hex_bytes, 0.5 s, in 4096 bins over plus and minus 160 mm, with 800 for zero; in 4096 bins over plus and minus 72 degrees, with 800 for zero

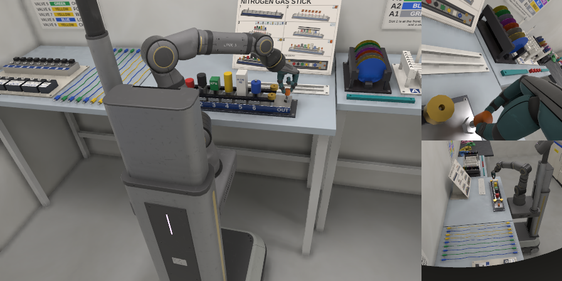R 213 580 991, 0 100 0, 97 0 25, 7, tips 12 26 104, 13 53 105, 6 38 53. Base. Camera 1509, -6 62 79, 100 9 0

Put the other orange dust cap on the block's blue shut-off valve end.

7FA7FC890800800800FFF800800800800800800800800800800800800
